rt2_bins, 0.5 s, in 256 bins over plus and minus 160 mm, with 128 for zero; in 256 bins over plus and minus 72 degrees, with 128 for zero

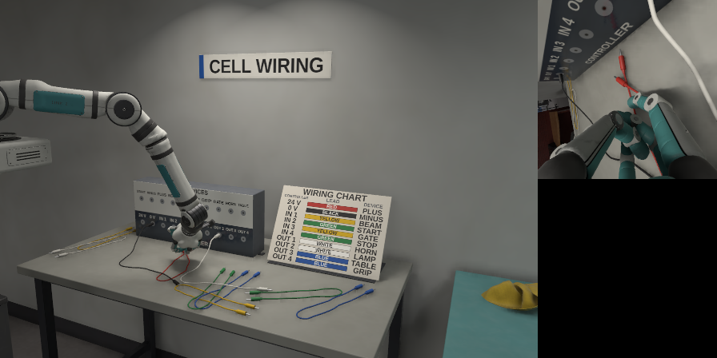R 572 -262 49, 46 54 -71, -82 -5 -57, 21, tips 0 28 99, 13 -4 147, -7 -11 122, -9 11 146, -26 -8 109. Base. Camera -720 -1227 643, 89 42 -20, 43 -90 1

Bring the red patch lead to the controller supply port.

0 147 145 122 128 128 127 219 128 128 128 128 128 128 128 128 128 128 128 128 128 128 128 128 128 128
